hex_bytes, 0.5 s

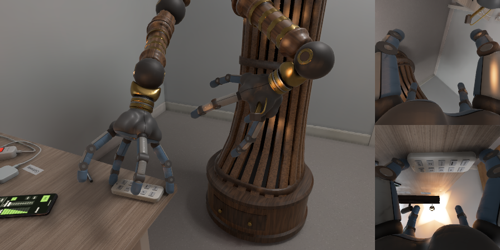R -164 422 547, -21 77 -61, 49 -45 -75, 174, tips 0 -98 179, 124 2 170, 0 95 179, -95 0 179. L 100 341 738, -62 66 43, -76 -35 -55, 195, tips 0 110 179, 110 0 179, 0 -110 179, -110 0 179. Camera 485, -1 44 90, 100 2 0

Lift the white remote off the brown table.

7FE7FB7FB80080080134D80089282375280384F80075D81B8A380081B800800801800800800000800800800800800800800800800800800800
